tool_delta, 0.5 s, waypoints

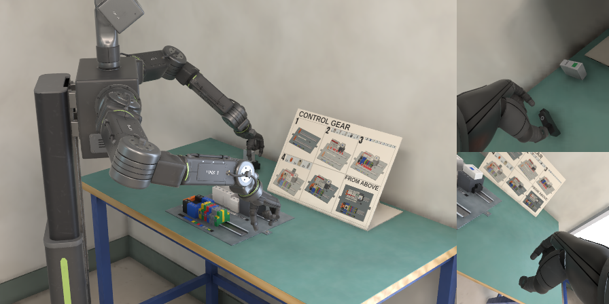R 88 823 1640, 0 100 1, 83 0 56, 21, tips 12 16 104, 12 62 105, 5 37 62, -9 34 56, -18 33 50. L 93 918 2385, 1 100 0, -67 1 -74, 27, tips 12 -12 105, 12 -66 105, 5 -36 62, -8 -34 55, -18 -33 50. Base. Camera 973, 0 35 94, 100 1 0

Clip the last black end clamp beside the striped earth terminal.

R500500500500500500501t500500500i500500500m500500500r500500500l500500500 L501501502500500500499t500499500i500501500m500500499r500500500l500500500 B500500500
